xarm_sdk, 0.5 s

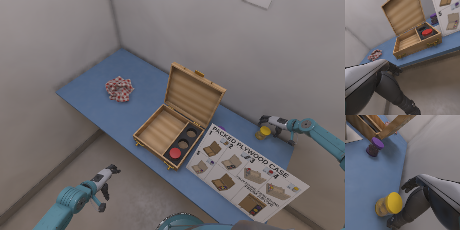R 520 -510 92, 10 -9 -99, 89 46 5, 84, tips 15 -3 124, 22 96 125, 4 97 126. L 364 324 92, -9 -15 -98, -93 36 3, 96, tips 15 12 123, 21 -106 124, 4 -106 125. Base. Camera 165 136 922, 52 -14 -84, -17 -98 6
right.set_servo_cartesian([519.8, -510.2, 91.9, 177.4, 7.2, 117.3])
right.set_gripper_position(748)
right.move_thumb(14.6, -3.1, 124.4)
right.move_index(21.5, 96.2, 125.4)
right.move_middle(3.8, 96.6, 125.5)
left.set_servo_cartesian([364.4, 323.7, 92.4, 178.5, -9.9, -111.1])
left.set_gripper_position(850)
left.move_thumb(15.2, 12.0, 123.1)
left.move_index(21.2, -105.6, 124.2)
left.move_middle(4.1, -106.2, 125.3)
base.move(0.0, 0.0, 0.0)

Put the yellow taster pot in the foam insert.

right.set_servo_cartesian([520.5, -511.5, 67.5, 176.7, 7.1, 113.9])
right.set_gripper_position(737)
right.move_thumb(15.1, -1.5, 124.4)
right.move_index(21.5, 94.8, 125.4)
right.move_middle(3.8, 95.7, 125.6)
left.set_servo_cartesian([364.5, 323.7, 92.4, 178.5, -9.9, -111.1])
base.move(0.0, 0.1, 0.0)
